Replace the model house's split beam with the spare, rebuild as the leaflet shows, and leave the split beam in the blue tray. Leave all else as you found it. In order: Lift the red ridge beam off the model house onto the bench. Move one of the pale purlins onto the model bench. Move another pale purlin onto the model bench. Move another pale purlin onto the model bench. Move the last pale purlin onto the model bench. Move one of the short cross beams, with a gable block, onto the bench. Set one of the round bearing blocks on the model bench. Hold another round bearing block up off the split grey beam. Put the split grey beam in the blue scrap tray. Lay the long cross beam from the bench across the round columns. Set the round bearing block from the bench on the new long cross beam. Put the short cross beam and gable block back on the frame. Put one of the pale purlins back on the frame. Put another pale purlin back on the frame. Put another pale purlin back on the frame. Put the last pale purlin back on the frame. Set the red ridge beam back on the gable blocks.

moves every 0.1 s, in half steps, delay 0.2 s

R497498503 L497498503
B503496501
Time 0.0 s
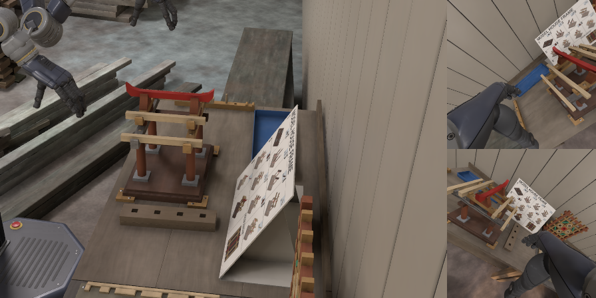C532 R403680589500600500599500484096t515488623i521606624m504606625r487607622l472604602e324683585 L451662690500600501401500516096t515512623i521394624m504394625r487393622l472396602e374660670

B510487503
B520475505
L505502491 B528465507
B533459508
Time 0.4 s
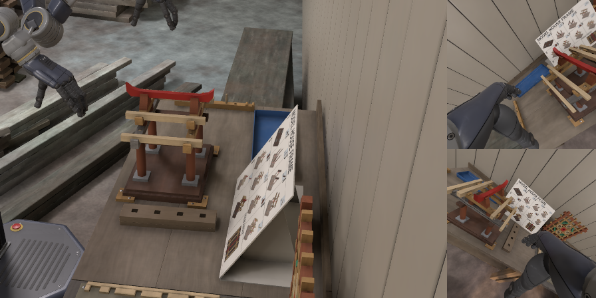C532 R406679586500600500599500485096t515488623i521606624m504606625r487607622l472604602e328683579 L453662687500600500401500515096t515512623i521394624m504394625r487393622l472396602e377660665

B534457508
B532460508
B527467507
B519477505
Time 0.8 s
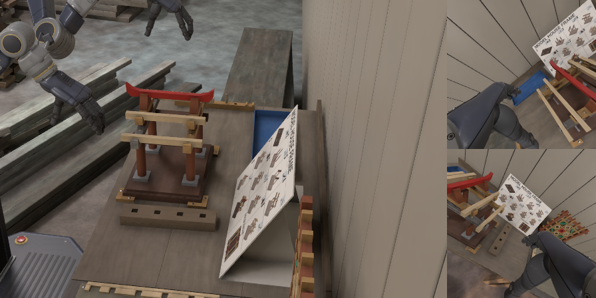C532 R423680562499600501599501488096t515488623i521606624m504606625r487607622l472604602e342683558 L468663665499600501401499513096t515512623i521394624m504394625r487393622l472396602e390660646

B509489502
hold
hold
hold
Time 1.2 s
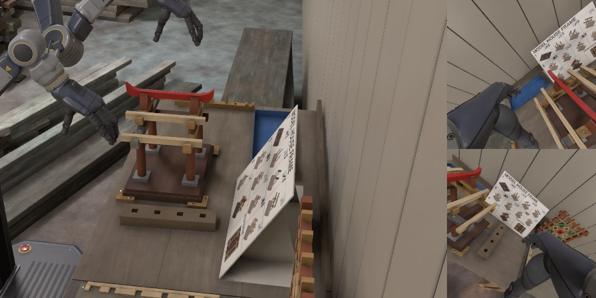C532 R427680559500600501599501489096t515488623i521606624m504606625r487607622l472604602e347683552 L471662662500600501401500512096t515512623i521394624m504394625r487393622l472396602e394660639

hold
hold
hold
hold
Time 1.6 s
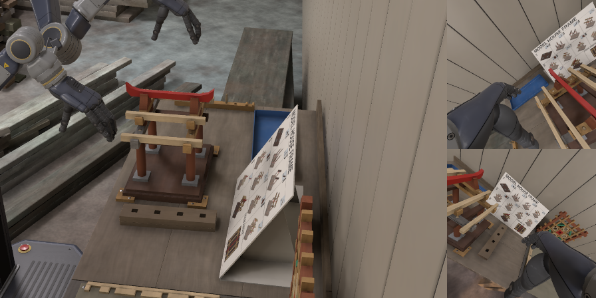C532 R426680560500600500599500489096t515488623i521606624m504606625r487607622l472604602e347683552 L470662663500600501401500512096t515512623i521394624m504394625r487393622l472396602e394660640

hold
hold
hold
hold
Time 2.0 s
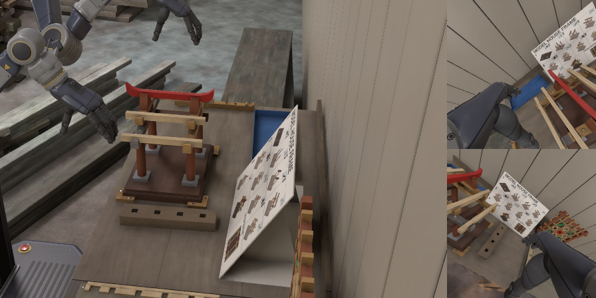C532 R426680560500600500599500489096t515488623i521606624m504606625r487607622l472604602e347683552 L470662663500600501401500512096t515512623i521394624m504394625r487393622l472396602e394660639

Li501500500r500513502l500503502
Li502500500m501500500r500546492l502524507
Li502500500m502500500r502561468l506556494
Lr503549450l507561465
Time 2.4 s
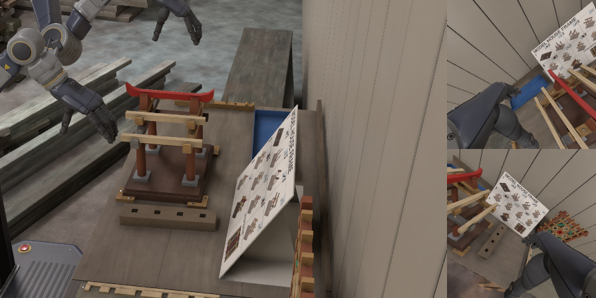C532 R426680559500600500599500489096t515488623i521606624m504606625r487607622l472604602e347683552 L470662662500600501401500512096t515512623i522395624m504394625r487412623l472403606e394660640

Lr502520455l504537454
Lr501504476l501509465
Ll500500488
Lr500500498l501500498
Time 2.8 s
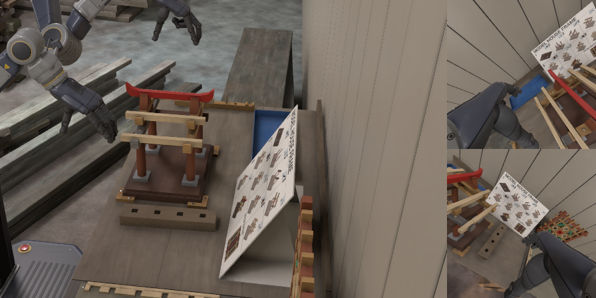C532 R426680560500600500599500489096t515488623i521606624m504606625r487607622l472604602e347683552 L470662663500600501401500512096t515512623i523394624m506394625r490460568l478462563e394660640

Lr500500498l501500498
Ri501500500r500487501l500497502 Ll500499497
Ri502500500m501500500r500460494l502476507
Ri502500500m502500500r502439468l506444494 Ll500499499
Rm502500500r503450451l507440465
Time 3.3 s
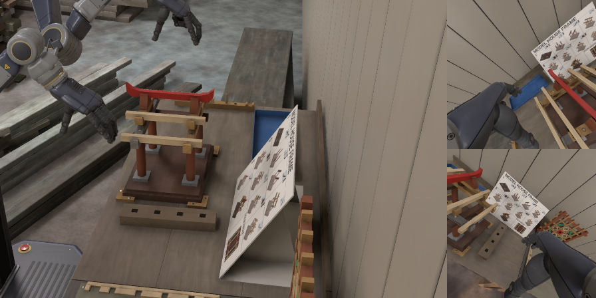C532 R426680560500600500599500489096t515488623i522605624m504606625r487598622l472602604e347683552 L470662663500600501401500512096t515512623i523394624m506394625r490460566l478461560e394660640

Rr502477453l504463454
Rl501492467
Rr500500491l500501486
hold
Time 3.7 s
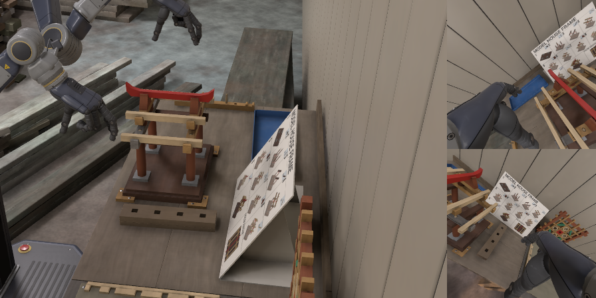C532 R426680560500600500599500489096t515488623i523606624m506606625r490540571l478538569e347683552 L470662663500600501401500512096t515512623i523394624m506394625r490460566l478461560e394660640

Rl501500497 L499496501
L506490497500504497500
L514482491500508492500e510500507
L519470485498512487500e516504512
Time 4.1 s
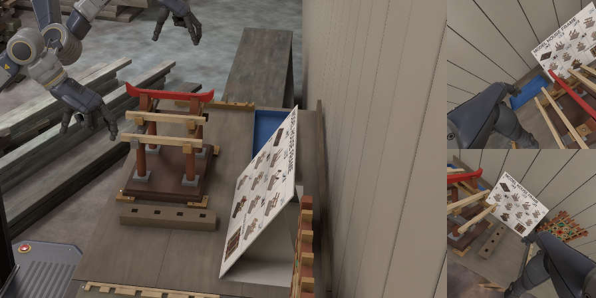C532 R426680560500600500599500489096t515488623i523606624m506606625r490540566l479539560e347683552 L470662662500600501401500512096t515512623i523394624m506394625r490460566l478461560e394659639

L526458478496516483500e522502515
L533448470498520479500e528500517
L535438464500524476500e532500521
L533432457500530473500e537500528
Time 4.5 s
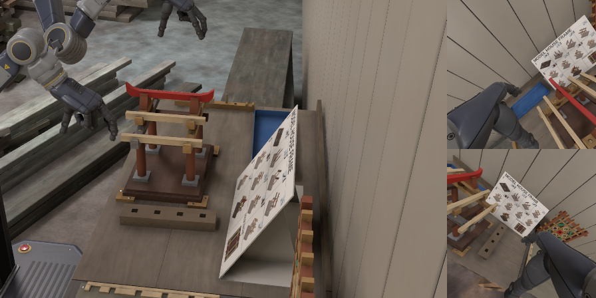C532 R426680560500600500599500489096t515488623i523606624m506606625r490540566l479539560e347683552 L476654657511599499403511523096t515512623i523394624m506394625r490460566l478461560e399660642

L529430451502534472500e540502534
L523430445504538471500e541502538
L519434441507540471500e543500542
L510442439509542473500e543500548
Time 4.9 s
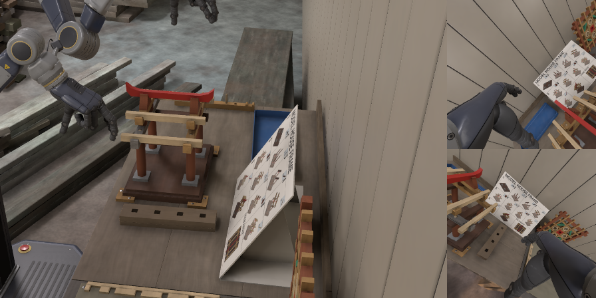C532 R426680559500600500599500489096t515488623i523606624m506606625r490540566l479539560e347683552 L484640647530595496415528545096t515512623i523394624m506394625r490460566l478461560e408659649

L501454436512546475500e545500555
L494470435515548481500e544498559
L487490440518546486500e540498563
L482510446519546491500e537498566
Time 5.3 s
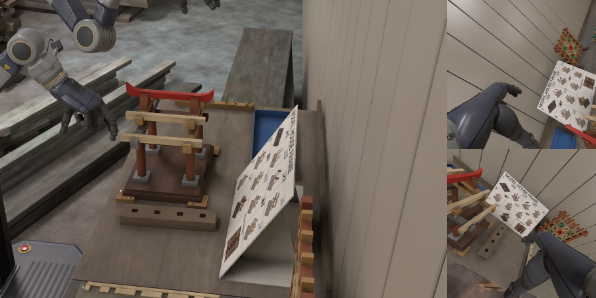C532 R426680559500600500599500489096t515488623i523606624m506606625r490540566l479539560e347683552 L487628632545589492442537572096t515512623i523394624m506394625r490460566l478461560e418659661

L477528454518546498500e534498569
L474544466519544503500e530496571
L475558477519540509500e526494572
L474570490518536513500e520494573
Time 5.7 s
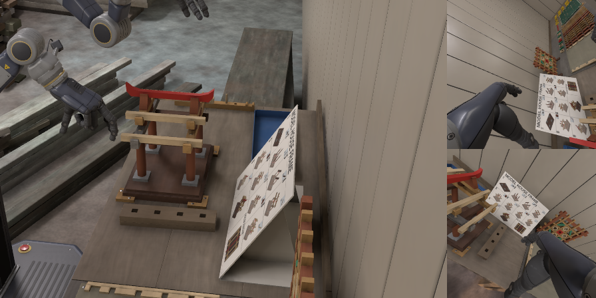C532 R426680559500600500599500489096t515488623i523606624m506606625r490540566l479539560e347683552 L483632620546588490472526593096t515512623i523394624m506394625r490460566l478461560e425658675

L473576503516532518500e515494570
L474578514515528522500e513492566
L475576521512522525500e509492562
L476570527510518525500e505492556
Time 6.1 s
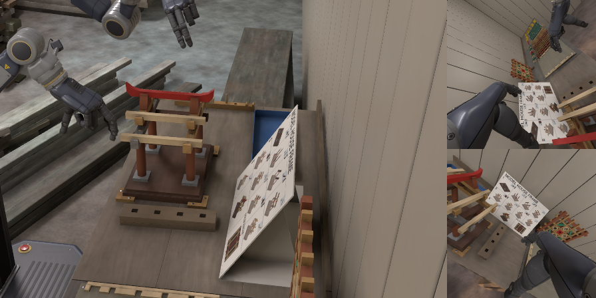C532 R426680560500600500599500489096t515488623i523606624m506606625r490540566l479539560e347683552 L477648618533594492495510599096t515512623i523394624m506394625r490460566l478461560e429657691

L477564531508514524500e502492551
L479556532507512522500e501492547
L480548531505508521500e500492538
L483538528504504520500e499494531
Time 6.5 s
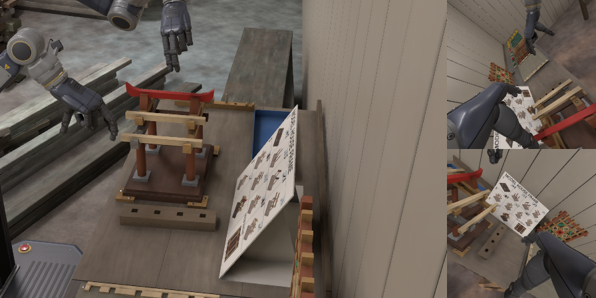C532 R426680560500600500599500489096t515488623i523606624m506606625r490540566l479539560e347683552 L471665625513599498508501600096t515512623i523394624m506394625r490460566l478461560e430655703

L487530523502504515500e498496523
L491520516502502510500e499496516
L493512510e500496508
L496504504500500503500
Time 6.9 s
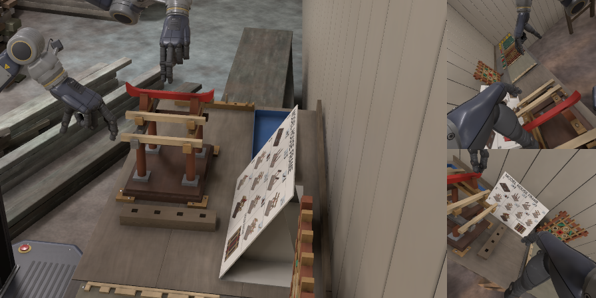C532 R426680560500600500599500489096t515488623i523606624m506606625r490540566l479539560e347683552 L468673630501600500511500599096t515512623i523394624m506394625r490460566l478461560e429655709

L496500502
hold
hold
hold
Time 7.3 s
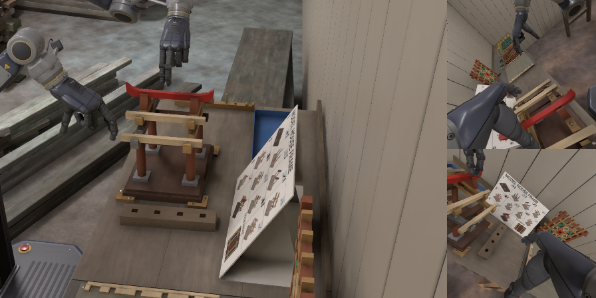C532 R426680560500600500599500489096t515488623i523606624m506606625r490540566l479539560e347683552 L468673631500600500511500599096t515512623i523394624m506394625r490460566l478461560e429654709

hold
L497498503
hold
L496498502
L496498502
hold
Rt500502501i500496501m500498500 Lt500498501i500504501m500502500
R502498504500496500500t500510501i500486501m500489500 L499508501t500490501i500514501m500511500
R507500507500488500500t500511501i501486501m500488500 L499522501t500489501i501514501m500512500
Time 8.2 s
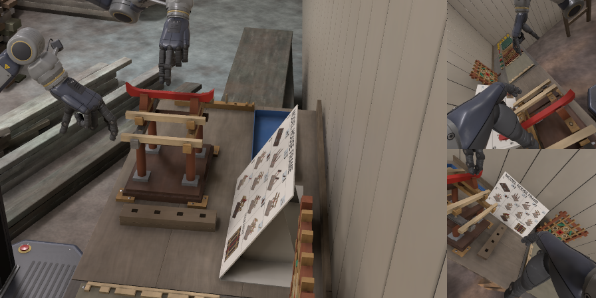C532 R426680560500600500599500489096t515488623i523604625m506606625r490540566l479539560e347683552 L468673631500600500511500599096t515512623i523396625m506394625r490460566l478461560e429654709

R515500511500478500500t500514501i501489500m500488500 L500536503501500499500t500486501i501511500m500512500
R521500516500470500500t500512500i500489500m500488500 L499546504t500488500i500511500m500512500
R525502517500464500500t500512500i500489500m500488500 L499548504t500488500i500511500m500512500
R526502519500462500500t500512500i500489500m500488500 L500542503500500500500t500488500i500511500m500512500
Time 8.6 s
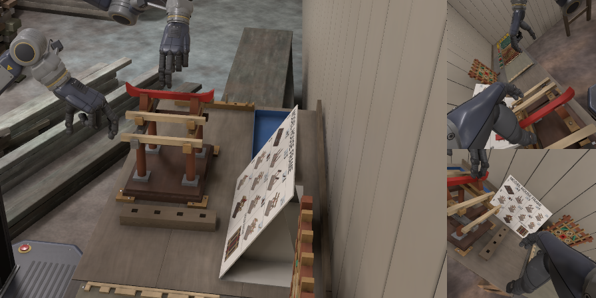C532 R430680562499600500600501504070t515504625i524588626m506590625r490540566l479539560e349682549 L468681631500600501511499599070t515496625i524412626m506410625r490460566l478461560e427658709

R526500519500464497500t500511500i500488500m500488500 L499532501t500489500i500512500m500512500
R526500519500464497500t500510500i500488500m500488500 L497524503t500490500i500512500m500512500
R526502519500462500500t500509500i500494500m500490500 L497514503t500491500i500506500m500510500
R525502520500462500500t500508500i500496500m500495500 Lt500492500i500504500m500505500
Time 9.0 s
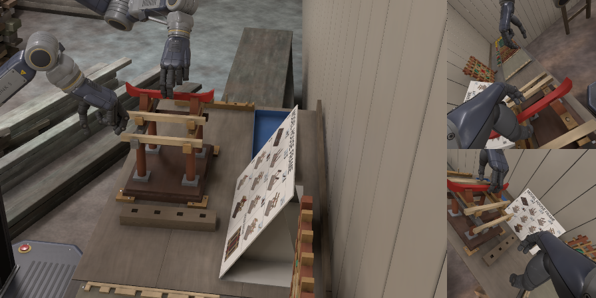C532 R435680565500600500596500529044t515516625i524574626m506577625r490540566l479539560e354678544 L468688631500600501511499599044t515484625i524426626m506423625r490460566l478461560e425662709

R526500519501464499500t500503500m500497500e532476477 Lt500497500m500503500
R526500519501464499500e534474477 Li500502500
R526500519500462500500t500501500 Lt500499500
R526500519499462499500
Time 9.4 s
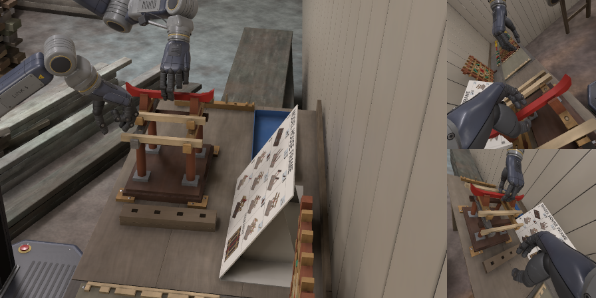C532 R442681569499600500583500555030t515524625i524568626m506569625r490540566l479539560e361673539 L468689631500600501511499599030t515476625i524432626m506431625r490460566l478461560e424662709

R526502519500462497500
R526502521501464499500 Li500499500
R525500520500464500500
R526500519500462500500
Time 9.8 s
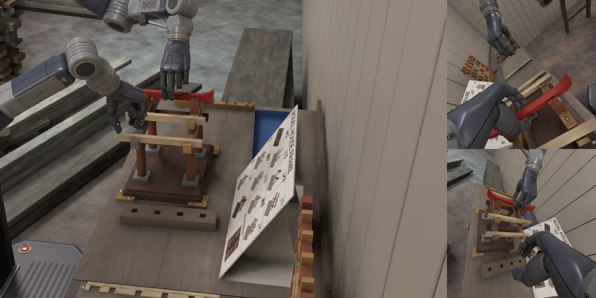C532 R448682572500600500564500577029t515525625i524568626m506569625r490540566l479539560e370668537 L468689631500600501511499599028t515475625i524432626m506432625r490460566l478461560e424662709

R526500519500464500500
R524502519500466500500
R519500515499472499500
R512500511499482499500
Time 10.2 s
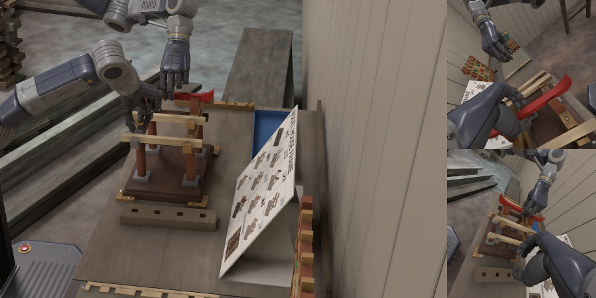C532 R455682577500600500537500593029t515525625i524568626m506569625r490540566l479539560e381663537 L468689631500600501511499599029t515475625i524431626m506432625r490460566l478461560e424662709

R503498506501490499500
R499498501
R499498501500500500500
hold
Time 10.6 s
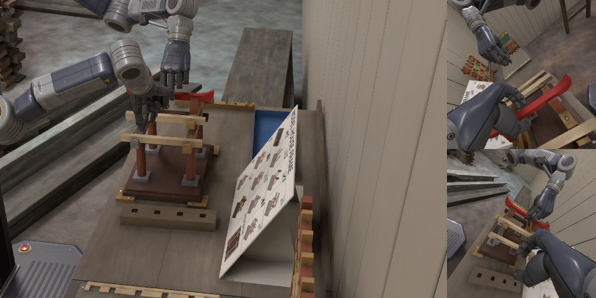C532 R457682578500600500528500596029t515525625i524568626m506569625r490540566l479539560e384661537 L468689631500600501511499599029t515475625i524431626m506432625r490460566l478461560e424662709

Lt500496500i500504500m500503500
Lt500488500i500511500m500511500
Lt500495499i500503499m500502499
Lt500498500i500503500m500502500
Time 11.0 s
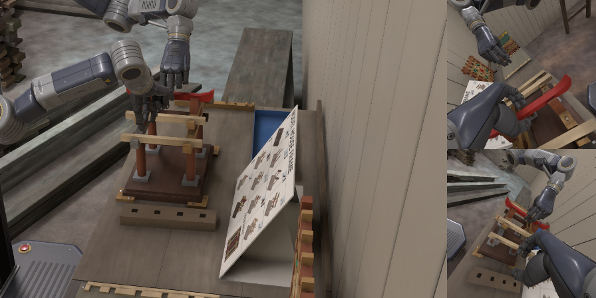C532 R457682578500600500528500596029t515525625i524568626m506569625r490540566l479539560e385661537 L468689631500600501511499599025t515473625i524433626m506433625r490460566l478461560e424662709

Lt500499500i500502500m500501500
Lt500492498i499506499m500506499r500499499l501500499
Lt500498500i500503500m500502500r500499500l501500500
Lt500498499i500502499
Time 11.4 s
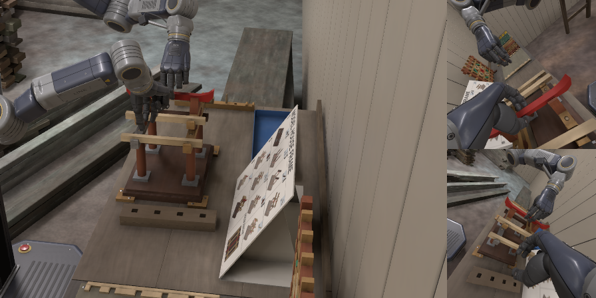C532 R457682578500600500528500596029t515525625i524568626m506569625r490540566l479539560e385661537 L468689631500600501511499599012t515467624i524440626m506439625r490460566l479461559e424662709

Lt501492498i499505499m500503499r500500499l500500499
Lt501485495i498508497m500506497r500500497l500500497
Lt502483494i498509497m500507496
R501502514 L499484501i499509497m500507497r500500497l501500497
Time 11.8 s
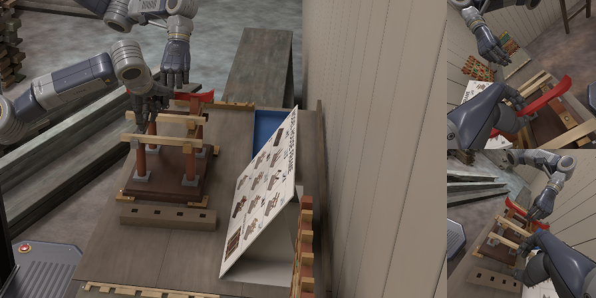C532 R457682578500600500528500596029t515525625i524568626m506569625r490540566l479539560e385661537 L468689631500600501511499599011t515466624i524441626m506440625r490460565l479461559e424662709

R504504531500498500500e514494505 L499468501i499509497r500500497
R511506559500494500500 L501458514l501499498
R518508584500490500500 L504456531500498500500r500500497l500500498e509478519
R522512601499486499500 L510472560500494500500
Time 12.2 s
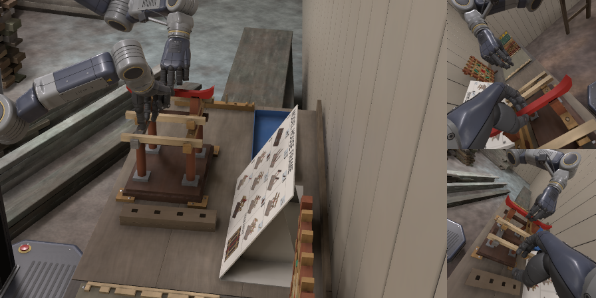C532 R458683582500600500527500596029t515525625i524568626m506568625r490540566l479539560e387660539 L468685631500600501511499599009t515465624i524441625m506440625r490460561l479460555e426660710

R522512604499486499500 L515494590500494500500r500499497l500500498
R520516597500486500500 L518506605500494500500
R517518586500488500500e544490540 L519506607500492500500
R510530558500492500500 L519514604500492500500t502485495r499499499l500499499
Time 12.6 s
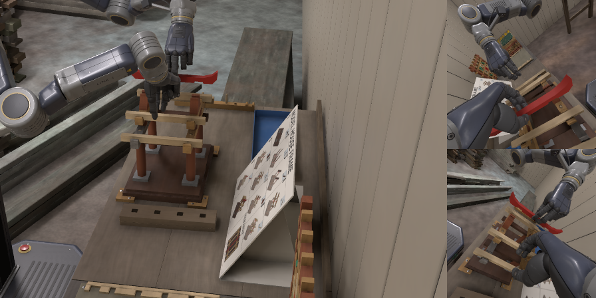C532 R464686604500600500517500599029t515525625i524568626m506568625r490540566l479539560e399660548 L472681646500600501507499600009t515465624i524441625m506440625r490459558l479460553e423660719

R504542525 L519524601500492500500e475504542
R500544506501498499500 L518540593501492501500
R497536500 L517558583503492500500r500499499l500499499
R497522500 L516578563501492499500
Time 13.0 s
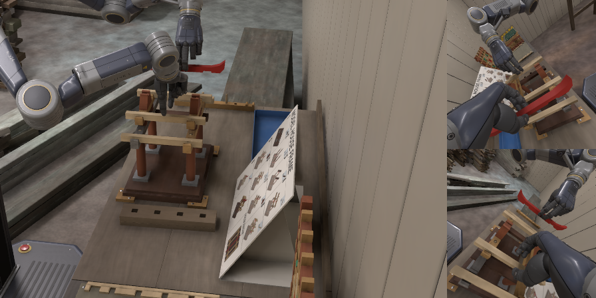C532 R467695614499600500511501599029t515525625i524568626m506568625r490540566l479539560e401661553 L477687672500600500500500600009t515465624i524441625m506440625r490458557l478459552e416662729

L513592545500492500500
L508602527500492500500
L506606514501492499500e483524489
L506606505501492499500
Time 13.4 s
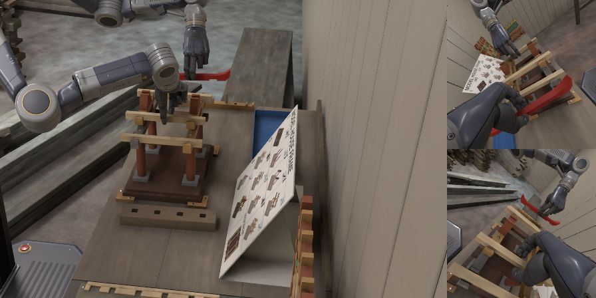C532 R466698614500600500511500599029t515525625i524568626m506568625r490540566l479539560e401662553 L480704682499600500495500600009t515465624i524441625m506440625r490458556l478458551e410669729

L506604505501492499500
L504604504500492500500
L504602504500492500500
L501590501
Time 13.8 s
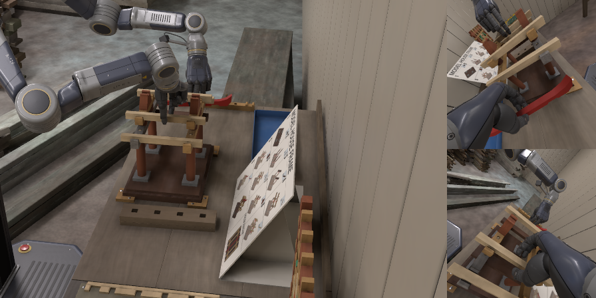C532 R466698614500600500511500599029t515525625i524568626m506568625r490540566l479539560e401662553 L482731684499600501488499599009t515465624i524441625m506440625r490458556l478458551e408673725

L500574500500496497500
L499556501
L497540500
L497522500
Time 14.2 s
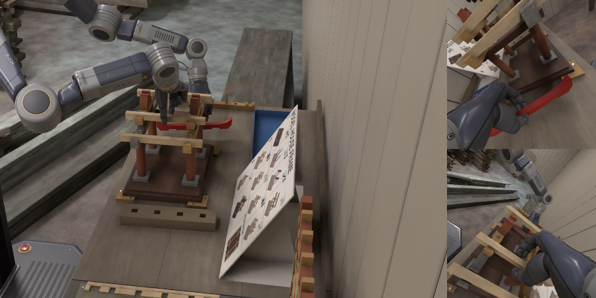C532 R467698614500600500511500599029t515525625i524568626m506568625r490540566l479539560e401662553 L483748685500600500485500599009t515465624i524441625m506440625r490458556l478458551e410674719

hold
hold
hold
hold
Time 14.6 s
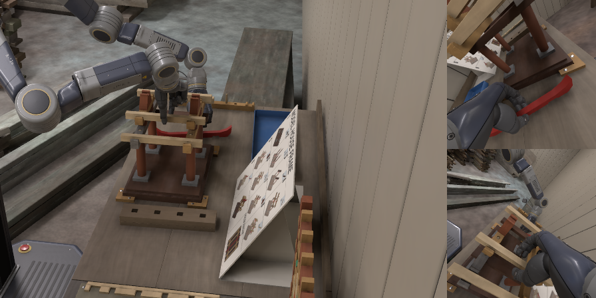C532 R466698614500600500511500599029t515525625i524568626m506568625r490540566l479539560e401662553 L483751685500600500485500599009t515465624i524441625m506440625r490458556l478458551e411674718

hold
R496498499
hold
hold
hold
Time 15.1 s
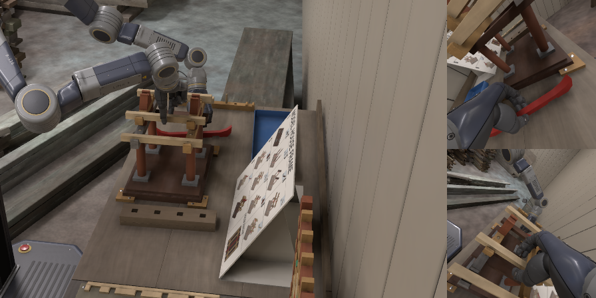C532 R466698614500600500511500599029t515525625i524568626m506568625r490540566l479539560e400662553 L483751685500600500485500599009t515465624i524441625m506440625r490458556l478458551e410674718

Rt500507500i500494500m500493500 Lt502491497i499506498m499505498
Rt500511500m500489500 Lt500498500i500501500m500501500
Rt500506500i500493500m500495500 Lt500501500i500499500m500499500
Rt500505500i500494500m500495500 Lt500502500i500497500m500497500
Rt500503499i500497499m500498499r500500499 Lt500503500i500496500m500496500
Rt501510497i499496498m500495498r500500498l500500498 Lt500506500i500493500m500494500r500501501l500501501
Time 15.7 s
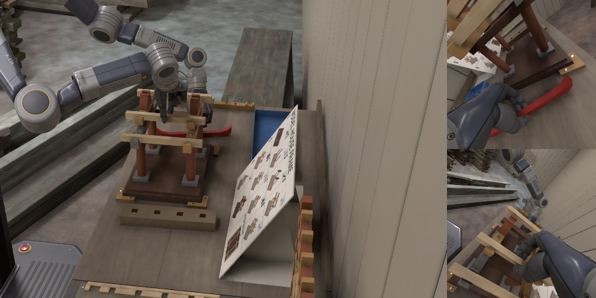C532 R466698614500600500511500599014t515533625i524561626m506561626r490540566l479539560e400662553 L483751685500600500485500599012t515467624i524440626m506439625r490458556l478458551e410674718

Rt501516494i499494497m500493496r500500497 Lt500506500i500493500m500494500r500503503l500500503
Rr500500497l501500497 Lt500505500m500496500r500502506l500501503
Rt501515495i499493498m500493497r500500497 Li500498500l501502506
Rr500500497l501501497 Lr500500503
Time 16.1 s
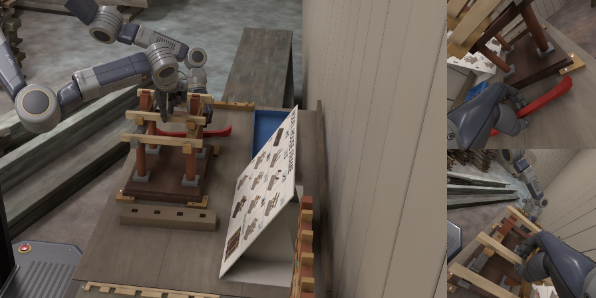C532 R466698614500600500511500599009t515535624i524559625m506559625r490540564l479539558e400662553 L483751685500600500485500599026t515473624i524432626m506432625r490460559l478459553e410674718

R497492500m499492497r500500497 L497492500r500500502l500500503
R497478500r500500497l500500498 L499478499r500500502l500500502
R496464496r500501497l500500498 L497458500r500500502e497496519
R494456486500502500500l500500498 L496434499500502500500r500500502e494494527
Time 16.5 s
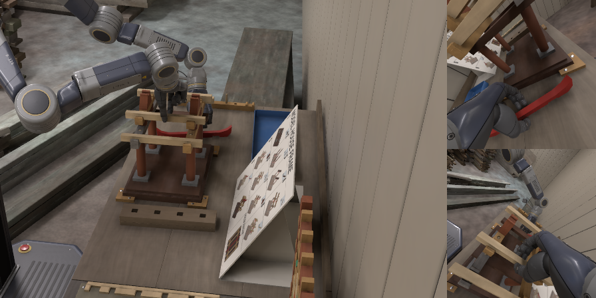C532 R466696614500600500511500599009t515535624i524559625m506559625r490540560l479540555e401662553 L483749685500600500485500599028t515474624i524432626m506432625r490460563l478460558e410675719

R491458465500506500500r500501498l500501498 L494414497500506500500r500500502
R486478436500508500500 L491402495500508500500
R480496412500510500500e460504461 L488398492501508501500
R477504401500512500500r500501499l500501499e451506458 L490398491501508501500
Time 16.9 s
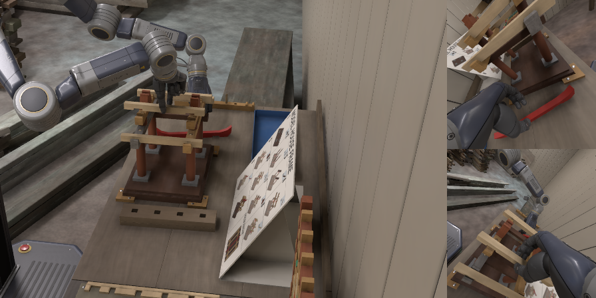C532 R465688609500600500514500599009t515535624i524559625m506559625r490541558l479541552e398660548 L482735684500600500488500599028t515474624i524432626m506432625r490460565l478461559e408674725

R477504398500512500500e452506464 L490398491499510501500
R478504399499512501500e455506470 L490396491499510501500
R478504402499514501500r499501499e456504474 L488400484500510500500
R477506401500514500500e458502475 L484408470500510500500
